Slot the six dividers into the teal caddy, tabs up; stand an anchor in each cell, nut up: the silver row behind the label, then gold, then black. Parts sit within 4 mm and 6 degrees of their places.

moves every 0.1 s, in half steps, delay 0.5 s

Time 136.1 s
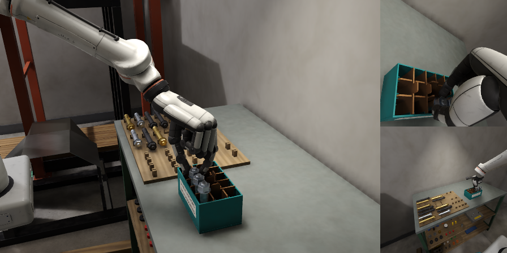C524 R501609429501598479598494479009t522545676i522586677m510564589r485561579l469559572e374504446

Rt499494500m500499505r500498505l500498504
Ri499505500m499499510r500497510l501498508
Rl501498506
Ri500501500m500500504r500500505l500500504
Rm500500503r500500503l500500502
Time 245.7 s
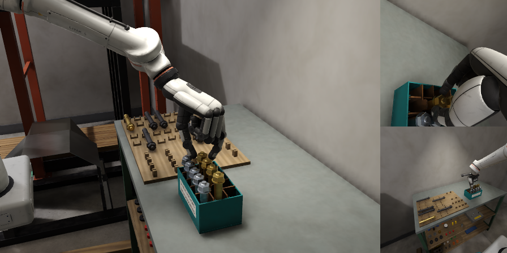C524 R506605440500598482598496479018t522539676i522594677m509564591r485560582l468559574e377505448

Rt500499500m500500503r500500502
Rm500500503r500499502
R499496498t501498500m500500503
R499482498m500500503
R498464501t500499500m500500503
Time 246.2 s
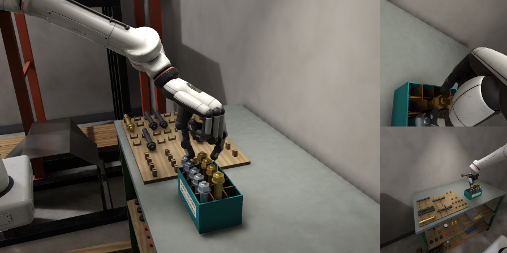C524 R506605440500598482598496479022t521537677i521597678m509563599r486558592l470556583e377505448

R492450509t500501500
R485450520500498500500m499500502
R473464540502494499500
R461484560504492499500
R447498581504490499500
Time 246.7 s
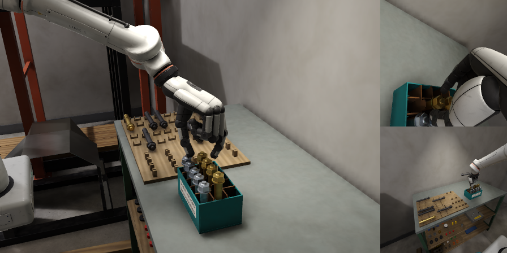C524 R506601440500598482598496479023t522535677i521597678m509562604r486557593l470555584e375505448

R439504596504486499500
R434514603506484501500
R434522603507484499500
R435526601507484499500
R435528604507484499500
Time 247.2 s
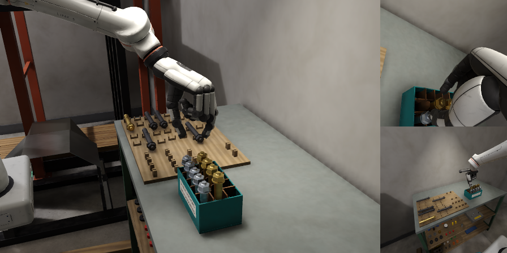C524 R498594453503599484599495484022t522536677i521597678m509562605r486557593l470556584e365502449

R435528604508484501500
R435528601508484501500
R436528599508484501500i501500500
R435530601508484501500
R434530603507484499500
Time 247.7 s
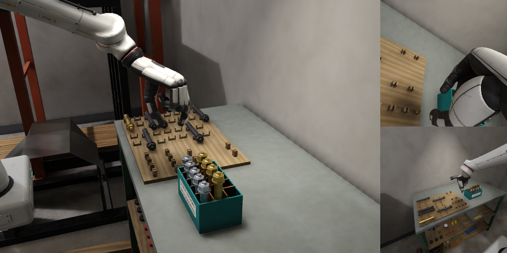C524 R481599482507599488600492499022t522536677i521597678m509562605r486557593l470556584e354502447

R435530601506484501500
R435530601508484501500i499500500
R435530601508484501500
R437528600508484501500
R440528595507484499500
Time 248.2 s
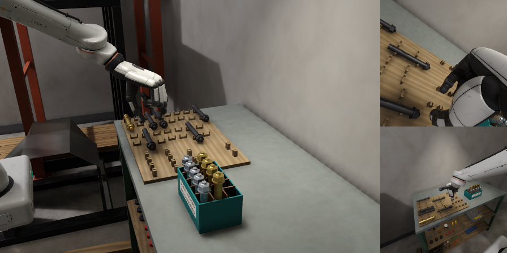C524 R463607510511599494599490513022t522536677i523597678m508562606r486557593l470556584e352502446

R449530580506486501500
R461534560506490501500
R478534533
R490530510504498502500
R498516501
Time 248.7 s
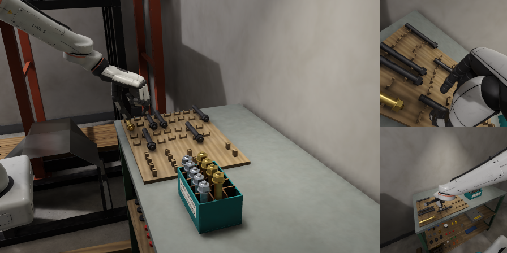C524 R447614538513599501596487527022t522536677i522597678m508562606r486557593l470556584e357502452

hold
R500498497
hold
hold
hold
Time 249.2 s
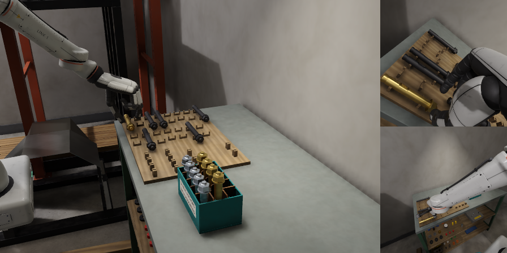C524 R441622548512599504594487531022t522536677i522597678m508562606r486557593l470556584e360503459

hold
R502498496
hold
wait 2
R500510497
R500522497
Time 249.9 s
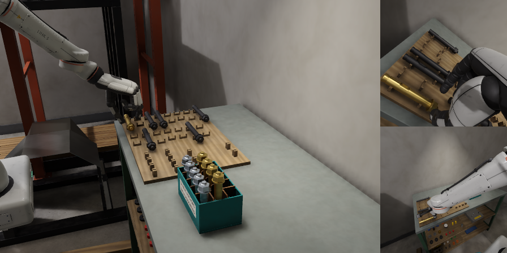C524 R441622547512599504594487531022t522536677i522597678m508562606r486557593l470556584e360503458

R500528497
R500528497500498500500
R500526497
R499520498
R499510498
hold
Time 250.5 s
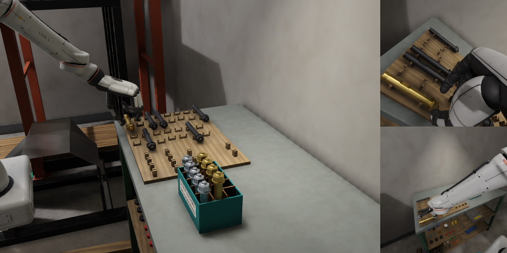C524 R441625547512599504594487531022t522536677i522597678m508562606r486557593l470556584e361503461

hold
Rt499502500i499498500
Rt499505500i499496500
Ri500495500
Rt500504500i500495500
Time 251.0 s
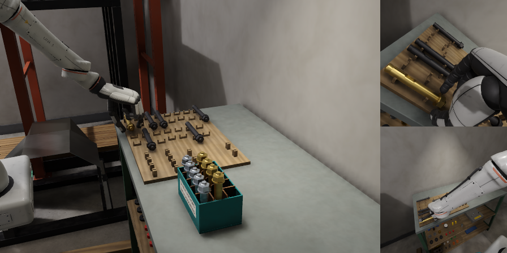C524 R442631547512599504594487531022t522536677i522597678m508562606r486557593l470556584e363504464

Rt501504500i501495500
Ri501495500
Rt500504500i501494500
Rt500504500i500499500
Rt500501500i500498499
Rt500505498i500492497m500500498r500500499l501500499
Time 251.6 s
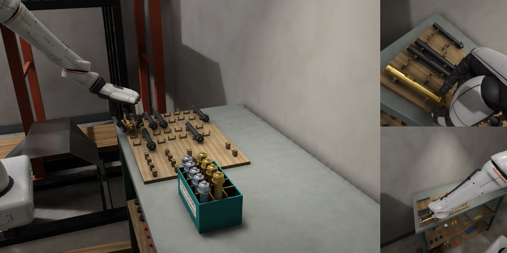C524 R442631547512599504594487531014t521542677i522592678m508562605r486557593l470556584e363504464

Rt501510497i501487496m500499495r500500496l501500496
Rt501514496i501485496
Rm500500495r500500496l501501496
Rt501514496i502487496m500500495r500500496l501501496
Rr500501496
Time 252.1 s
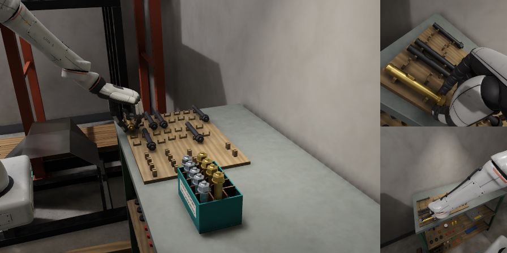C524 R442631547512599504594487531010t521545677i523589678m508562606r486557593l470556584e363504464

Rm500500496r500501496l500501497
Rm500500496r500501496l500501497
R499496498
R500484500500500503500m500500496r500501496l500501497
R501470502499500506500
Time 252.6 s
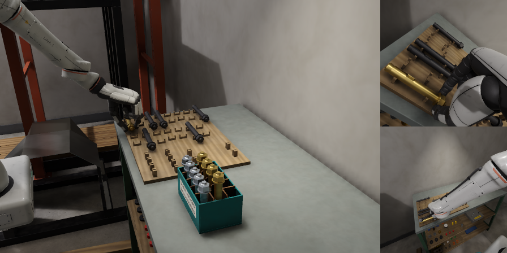C524 R442631547512599504594487531007t522546676i522586678m509562598r486557587l470557578e363504464

R501452504501500507500m500501496r499502498l500501498
R500438510500500510500
R496428521502500512500
R493428529502500512500m500501499r500502499l500501500
R487434541499498508500
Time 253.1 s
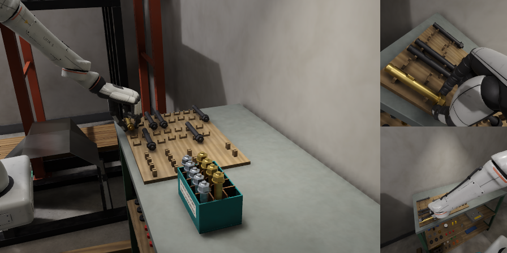C524 R442629548511599504594489531007t522546676i522586678m509562592r486559581l469558573e363504462

R483444552499498506500
R481456559
R479466560
R482468551
R488466536
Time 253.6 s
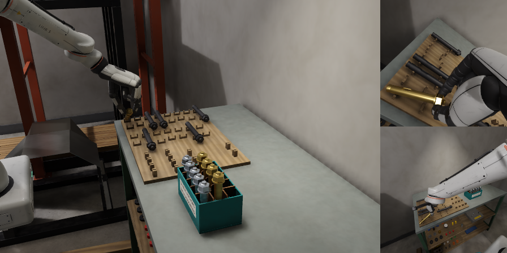C524 R440612553502600504595497531008t522546676i522586678m509564589r486561580l469560572e360503458

R496454514
R503444495
R514438473
R525442454500502500500
R535456438497506500500
